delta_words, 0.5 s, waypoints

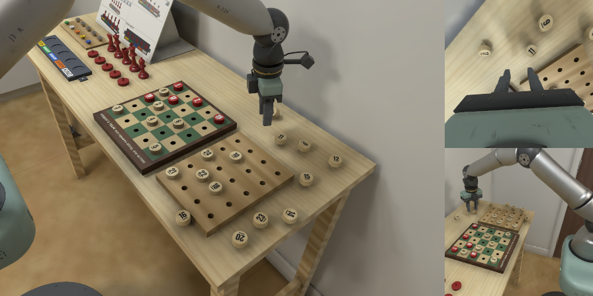R 125 517 686, 8 100 0, 10 -1 -99, 37. Camera 588, 2 68 74, 100 -4 0

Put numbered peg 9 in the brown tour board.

R right 89 down 10 near 49 tipaway 1 cw 9 tipright 2
